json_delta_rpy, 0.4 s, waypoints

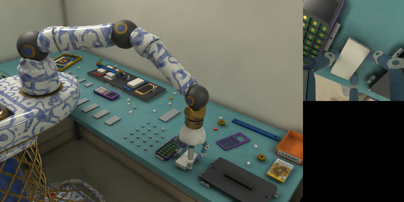R 244 -576 822, 1 0 -100, 1 -100 0, 53, tips 0 -38 147, 28 18 146, -27 18 146. Base. Camera -449 -952 1516, 67 54 -51, 63 -77 2

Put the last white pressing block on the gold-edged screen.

{"arm": {"position": {"x": 5.2, "y": 9.2, "z": 53.8}, "rotation": {"roll": 0.1, "pitch": 0.0, "yaw": 0.0}, "grip": 0.27, "thumb": {"thumb_x": 0.0, "thumb_y": 7.1, "thumb_z": -1.1}, "index": {"index_x": -2.5, "index_y": -3.1, "index_z": -1.0}, "middle": {"middle_x": 3.2, "middle_y": -3.6, "middle_z": -1.0}}, "base": {"forward": 0.1, "left": 0.1, "turn_left": 0.0}}
